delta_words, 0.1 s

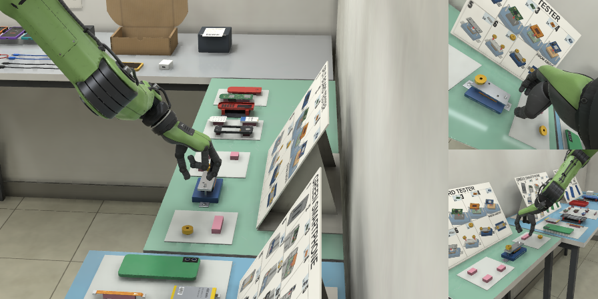R -75 781 1564, 7 100 -1, 99 -7 -13, 38, tips 15 20 125, 24 73 125, 7 73 125, -10 40 66. Base. Camera 869, -1 42 91, 100 2 0

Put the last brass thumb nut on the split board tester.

R left 12 up 3 near 51 tipaway 0 close 1t500500500i500499500m500500500r500500500 B500500500
